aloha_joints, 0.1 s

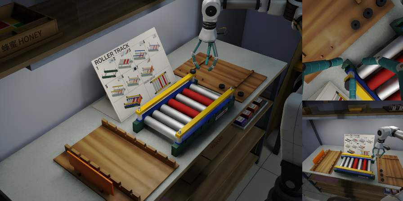R joints 118 54 -111 87 -77 88 103, 577 -284 959, 0 1 -100, -30 95 0, 45, tips 0 -30 199, 25 14 199, -25 15 199. Torso joints 283. Base. Camera -110 939 1815, 51 -61 -61, -77 -64 -1
[2.059, 0.935, -1.939, 1.522, -1.341, 1.532, 1.804, 0.26, 0.000, -0.030, 0.199, 0.025, 0.014, 0.199, -0.025, 0.015, 0.199, 0.283, 0.000, 0.000, 0.000]

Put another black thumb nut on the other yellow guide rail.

[2.026, 1.021, -1.909, 1.601, -1.392, 1.533, 1.233, 0.26, 0.000, -0.029, 0.199, 0.025, 0.014, 0.199, -0.025, 0.015, 0.199, 0.283, 0.000, 0.000, 0.000]
